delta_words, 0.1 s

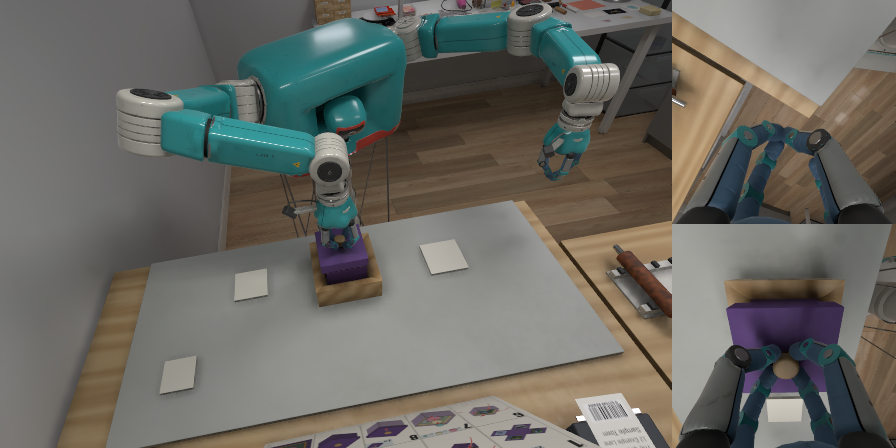R -46 585 519, 0 100 2, 59 -1 81, 18, tips 0 -13 123, 16 0 123, 0 18 123, -16 0 123. L 447 568 670, 0 100 0, -100 0 6, 0, tips 0 5 123, 9 0 123, 0 -9 123, -46 0 123. Base. Camera 729, -6 72 69, 100 9 0

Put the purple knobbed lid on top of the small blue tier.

R right 3 down 4 close 15t500511495i486501493m499485492r510501495 L right 0t500498499i497500498m500501500r500500500 B500500500
